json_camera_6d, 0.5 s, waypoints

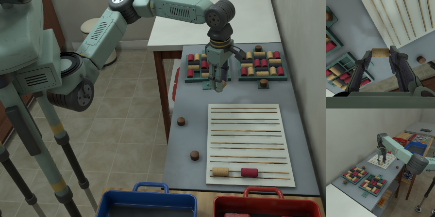R 196 -94 1126, 12 74 66, -60 59 -54, 44. Base. Camera 795, -11 -74 -66
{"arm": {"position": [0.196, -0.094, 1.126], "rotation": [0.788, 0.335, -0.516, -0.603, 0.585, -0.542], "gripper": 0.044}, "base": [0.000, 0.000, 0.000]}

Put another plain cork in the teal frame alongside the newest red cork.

{"arm": {"position": [0.138, -0.177, 1.235], "rotation": [0.974, 0.054, -0.220, -0.198, 0.673, -0.712], "gripper": 0.040}, "base": [0.000, 0.000, 0.000]}
